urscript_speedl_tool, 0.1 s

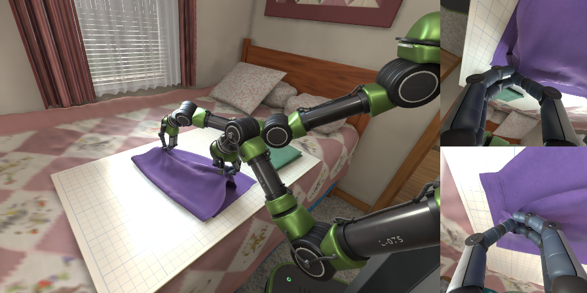R -201 536 825, -23 97 9, 74 24 -62, 0, tips 0 -6 141, 12 7 144, -12 7 144. L 76 478 611, 25 90 35, -95 16 28, 0, tips 0 5 141, 12 -7 144, -12 -6 143. Base. Camera 614, 5 53 85, 100 -9 0

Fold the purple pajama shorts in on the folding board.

speedl(in_tool([0.009, 0.002, 0.008, -0.01, 0.03, 0.01]), a=5) # right
rq_move(255) # right
set_thumb([0.000, 0.000, 0.000]) # right
set_index([0.000, 0.000, 0.000]) # right
set_middle([0.000, 0.000, 0.000]) # right
speedl(in_tool([-0.008, -0.004, 0.017, 0.04, 0.00, 0.01]), a=5) # left
rq_move(255) # left
set_thumb([0.000, 0.000, 0.000]) # left
set_index([0.000, 0.000, 0.000]) # left
set_middle([0.000, 0.000, 0.000]) # left
set_base([0.000, 0.000, 0.00])
